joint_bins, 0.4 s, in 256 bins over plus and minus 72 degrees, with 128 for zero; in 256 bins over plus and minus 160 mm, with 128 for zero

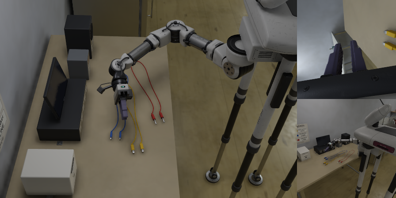R joints 54 86 -95 100 -29 54 4, 715 173 167, -16 92 -37, 17 -34 -92, 16. Torso joints 672. Base. Camera 689 1177 1304, -5 -70 -72, -100 2 4

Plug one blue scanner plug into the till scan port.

127 129 132 122 107 141 91 37 128 128 128 128
